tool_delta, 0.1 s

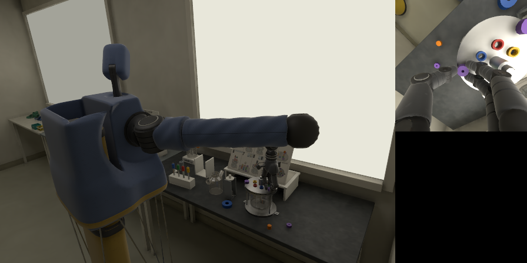R 350 770 1216, 1 100 0, -15 0 99, 15, tips 0 -19 176, 15 19 177, -15 18 178. Base. Camera 954, -2 33 95, 100 6 0

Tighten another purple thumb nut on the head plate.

R503500501500500546486t500508497i500496498m500493498 B500500500
